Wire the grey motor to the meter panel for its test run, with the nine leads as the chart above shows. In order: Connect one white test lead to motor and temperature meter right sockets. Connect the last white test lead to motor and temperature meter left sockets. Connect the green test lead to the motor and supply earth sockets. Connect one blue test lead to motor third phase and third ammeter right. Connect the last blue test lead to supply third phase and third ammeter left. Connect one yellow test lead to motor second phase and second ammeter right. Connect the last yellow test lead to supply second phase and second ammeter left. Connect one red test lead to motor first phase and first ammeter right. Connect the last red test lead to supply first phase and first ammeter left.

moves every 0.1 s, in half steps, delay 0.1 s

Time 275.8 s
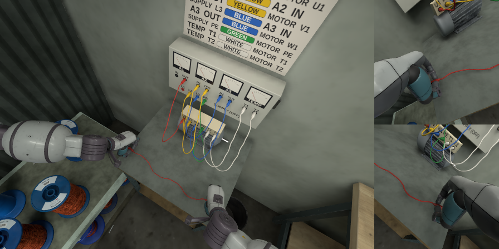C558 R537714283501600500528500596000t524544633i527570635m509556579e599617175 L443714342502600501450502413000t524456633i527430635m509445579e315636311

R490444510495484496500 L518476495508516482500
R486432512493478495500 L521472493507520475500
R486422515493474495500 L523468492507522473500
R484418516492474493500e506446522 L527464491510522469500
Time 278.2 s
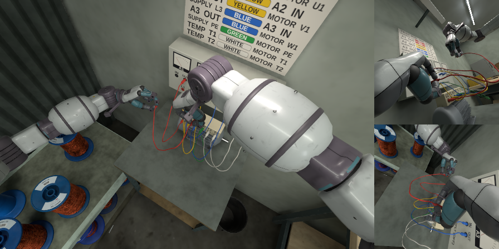C558 R512638338537592489431536562000t525544634i527570635m509556579e580570238 L476666378592532476466594496000t524456633i527430635m509445579e342667309

R493472594497482495500 L560490537508516482500
R501478591497484495500 L568496523505514485500
R508482583498488497500 L571500515505510488500
R510490570499492498500e453502550 L562502511502506492500
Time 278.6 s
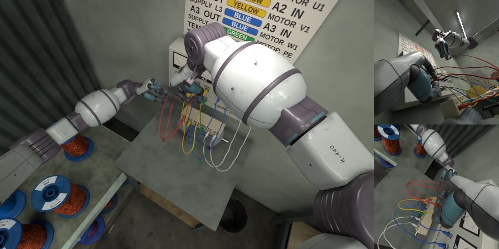C558 R511632358542590490424540551000t525544634i527570635m509556579e567569254 L489664385592520466481598504000t524456633i527430635m509445579e368668319

R512496553501494497500 L547502510502504496500
R512498537 L530500508502502499500
R510504522 L518498508
R507504512 L512502505
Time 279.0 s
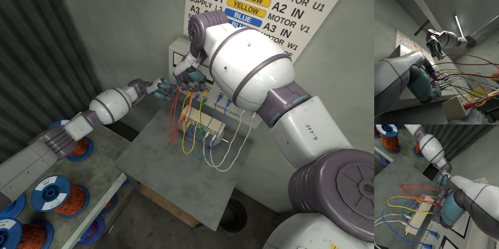C558 R514632369543590491423541548000t525544634i527570635m509556579e559571262 L498664387591517463484599506000t524456633i527430635m509445579e384666322

R504500507 L507500505
R502500503
hold
L500500500
hold
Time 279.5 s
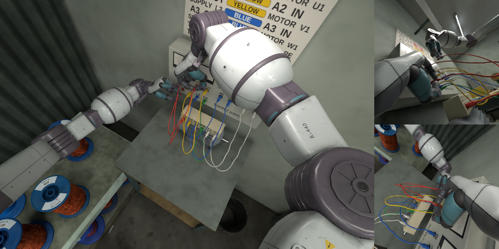C558 R515632370543590491423541549000t525544634i527570635m509556579e558571264 L499664388591517463484598506000t524456633i527430635m509445579e386666323

Lt501496499i501505497
hold
L501500502
L501500506
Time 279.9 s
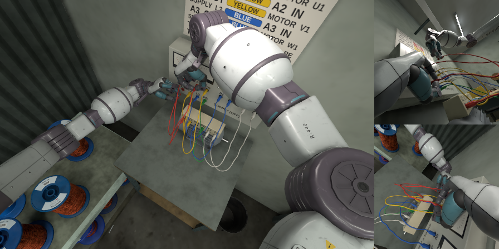C558 R515632370543590492423541549000t525544634i527570635m509556579e558571263 L499664388591517464484598506000t524456633i528430635m509445579e386666323

L503502510
L506504510
L507502512
L505500513
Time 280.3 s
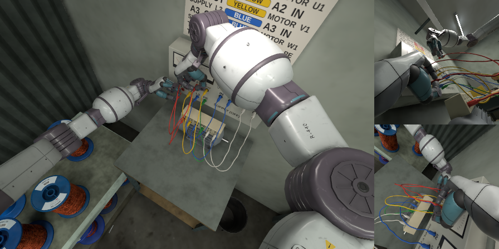C558 R515632370543590492423541549000t525544634i527570635m509556579e558571263 L500665390591517463484599506000t524456633i528430635m509445579e388665324

L506500510
L505502509
L504498507
hold
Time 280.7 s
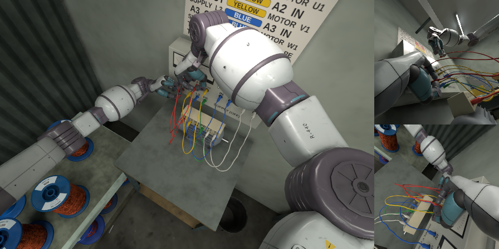C558 R515632370543590492423541549000t525544634i527570635m509556579e558571263 L501665392591517463484599506000t524456633i528430635m509445579e392663325

L501500502
hold
hold
L499500503500494500500t501493497i501506497
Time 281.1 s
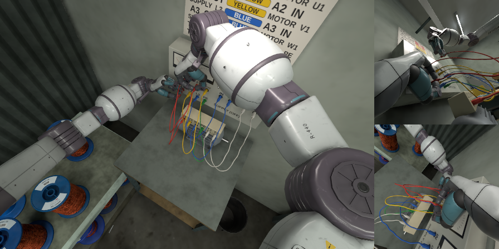C558 R515632370543590492423541549000t525544634i527570635m509556579e558571263 L501665392591517463484598506000t525456633i528430634m509445579e393662325

L498498504502488499500t502488495i502511495m500500501
L493498504502484499500t502485493i502514493
L491496505502484499500i502514492
L492498507502488499500t502485493i503515491m500500499
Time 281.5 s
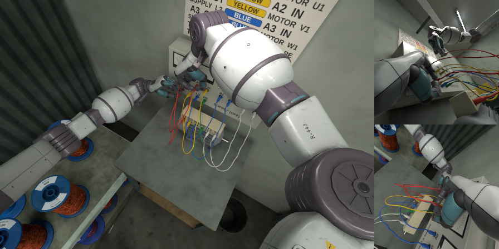C558 R515632370543590492423541549000t525544634i527570635m509556579e558571263 L501664393594518472483598506000t525455633i527430635m509445580e388665323

L495500507502492499500
L499500510
L500496509
L503494510
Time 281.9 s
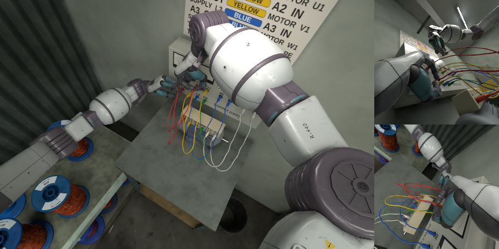C558 R515632370543590492423541549000t525544634i527570635m509556579e558572263 L500665394596518476483598506000t527455634i533432635m509445579e384667322

L505496509
hold
hold
R501502502
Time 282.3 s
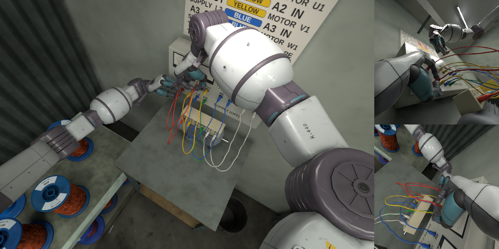C558 R515632370543590492423541549000t525544634i527570635m509556579e558571263 L500664395596517477483598506000t527455634i533432635m509445579e385666322

hold
Lt500488494
Lt500496498i498504497
L502498499t500501500i500499500
hold
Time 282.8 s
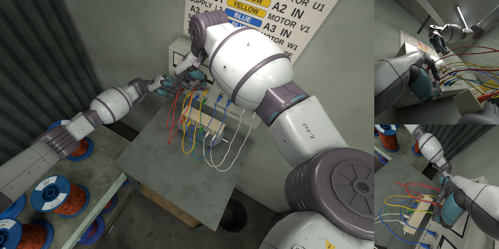C558 R515632370543590492423541549000t525544634i527570635m509556579e558571263 L500664395596517477484598506000t527456634i533432635m509445579e385666322

L501500497i501499500
L499500494500502500500t500501500
L500500491502502499500t499503500i500496500m500501504
L499500487503502498500t499503499i498495500m500501505
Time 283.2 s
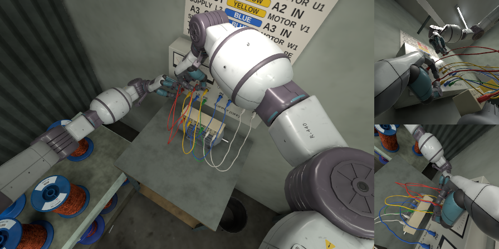C558 R515632370543590492423541549000t525544634i527570635m509556579e558571263 L500664395596517476484598506000t527457634i534430635m509445579e385667322

L498500485503502498500
L498500488i499499500
L500502491503502501500t500499500i499500500m500500502
L500502496t499498500i497500500m500500505
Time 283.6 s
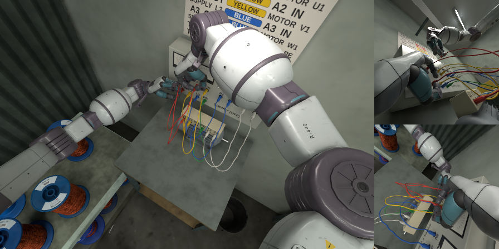C558 R515632370543590492423541549000t525544634i527570635m509556579e558572263 L500664392596517476485599508004t526460633i532425636m509446583e384668321

L499500498m500500507
Li497500500m500500506
Lt499500500i498500500m500500504
Lt499499500i498502500
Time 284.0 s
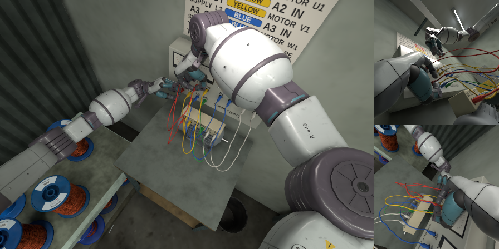C558 R515632370543590492423541549000t525544634i527570635m509556579e558571263 L500664391595517475484598509003t525459633i528425635m509446590e383668321

L501498502t499495500i499505500m500500501
Li500505500
L501500502t500501500i501505500
Lt500501500i500501500
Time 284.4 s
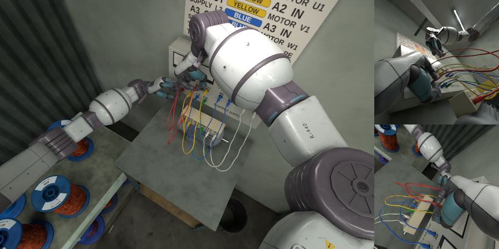C558 R515632370543590492423541549000t525544634i527570635m509556579e558571263 L500664391595517475485598509000t524455633i527429636m509446592e383668321

Lt501495497i501505497m500500499
Lt501487494i502509494m500500496
L501500502t502484492i503513492
L502500503i503513492m500500496
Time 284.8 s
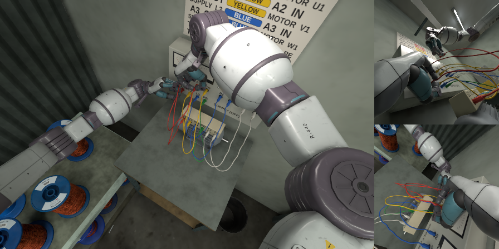C558 R515632370543590492423541549000t525544634i527570635m509556579e558571263 L500664391595517475484598509000t525454632i528431635m509446591e384668321

L506498506i501513493m500500496
L509496508m500500496
L511496512t501487494m500500496
L512498514i502512493m500500496
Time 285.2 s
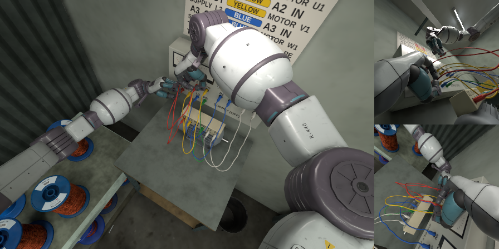C558 R514632370543590492423541549000t525544634i527570635m509556579e558571263 L501664392595517475485598509000t525453631i528433634m509446585e385667322

L514500517m500500496
L514500517
L514500517m500499498
L515500519
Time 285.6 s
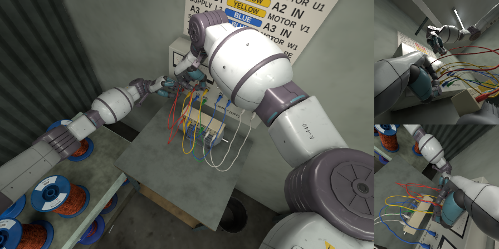C558 R514632370543590492423541549000t525544634i527570635m509556579e558572264 L502664393595517475485598509000t527453631i528433634m509446580e387666323

R506506506498500501500 L515500519500500500500
hold
Rt500505498
hold
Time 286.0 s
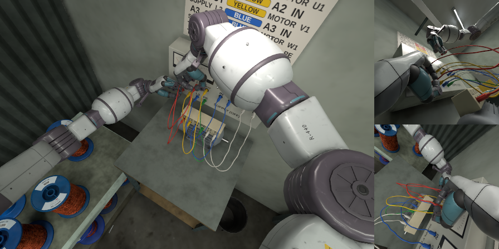C558 R514632369543590491423541549000t525544634i527570635m509556579e558572264 L502664394596517476485598510000t528453631i528433633m509445579e388666323

hold
L512502516
R504506507 L509502511
L504500507
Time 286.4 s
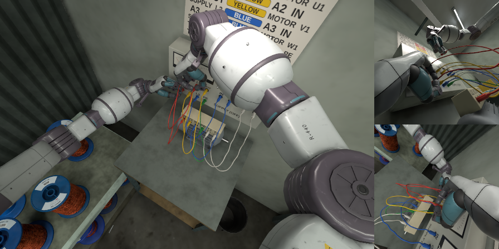C558 R514632369543590491423541549000t524544634i527570635m509556579e558572264 L502664394596517476485598510000t528453631i528433633m509445579e388666323

L501500502
L499500498
L498498497
L498498497
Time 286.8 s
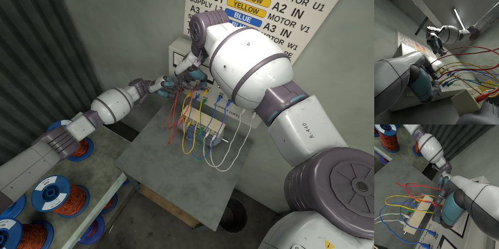C558 R515632370543590491423541549000t524544634i527570635m509556579e558572264 L501664393596517476485598509000t526453632i528433634m509445579e386667322

hold
hold
L500498500m500499499
Lt501491496i502507496m500500502
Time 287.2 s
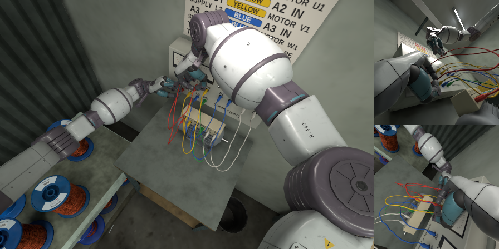C558 R515632370543590491423541548000t524544634i527570635m509556579e558572264 L501664393595517475485598509000t525453632i528433634m509445579e385667322

L500498500t500501499i500497499m500501508
Lt499507502i498490501m500500510
L499498498t499509502i498490501m500500508
L495498499t499508502m500500506
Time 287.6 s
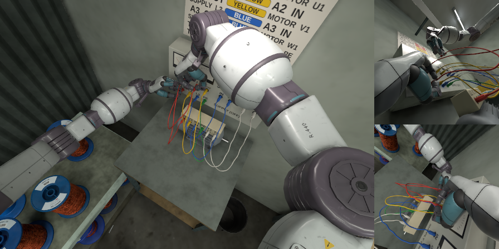C558 R515632370543590491423541548000t524544634i527570635m509556579e558572264 L501664393595517475485598509001t525457633i527426635m509445588e386667322

L487498501t500504500
L477498504t500500499
L462496510i500501500
L449496520t500499500
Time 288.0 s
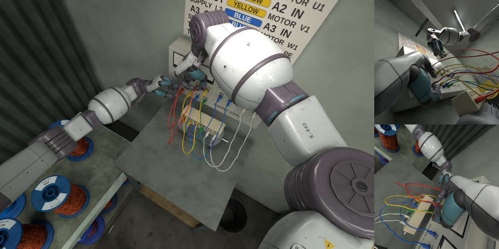C558 R515632370543590491423541548000t524544634i527570635m509556579e558572264 L497664393595517475485598509008t524462633i526422635m509445592e383667322

L436496534
L433500540
L441500538
L460498530
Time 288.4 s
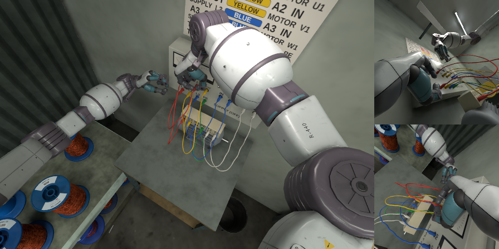C558 R515632370543590491423541548000t524544634i527570635m509556579e558572264 L484663401595517476485598509007t524461633i526423635m509445592e379664324

L478498517
L490498506
L497498502
hold
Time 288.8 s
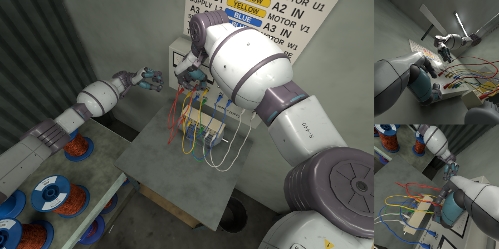C558 R515632370543590491423541548000t524544634i527570635m509556579e558572264 L479663404595517475485598509007t524461633i526423635m509445592e378661326

hold
hold
L493500495t500504500i499496500
L484500488t500507501i499493500
L470500480t500510502i499490500
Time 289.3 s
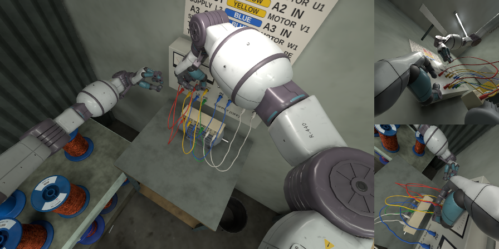C558 R515632370543590491423541548000t524544634i527570635m509556579e558572264 L478663403595517475485598509008t524462633i526422635m509445592e378661325

L457500474t500510501i499489500
R497500502 L446496466501498502500t499511504i498489504
R491502505 L440488460506498506500t498509508i498493508
R480508514 L437480458510496510500t497506506
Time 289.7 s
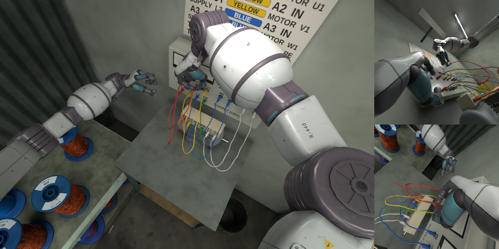C558 R515632370543590491423541548000t524544634i527570635m509556579e558572264 L470663398595518476484598510028t524475636i524408637m509445592e365664321

R467514523 L440472459513494515500t498503503i499497504
R454522536e456508536 L441466458516494521500t499501502
R442526544e444508543 L444460458518492524500i499498501
R436528550e436514546 L444460458519492526500t502501501
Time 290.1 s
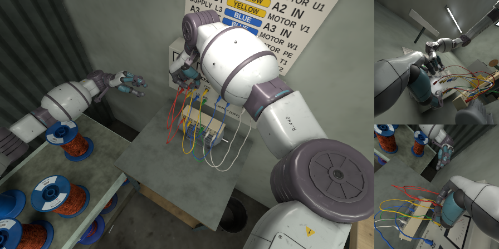C558 R508635375542590491423541548000t524544634i527570635m509556579e552573269 L457658389593532483471594518037t521481642i523403644m509445592e340660314

R438530549e435520544 L444460458519492526500
R445528545e438520540 L450462462520492523500t501501500
R454530540e444522534 L458466466516494521500
R470530536 L470476476512496516500
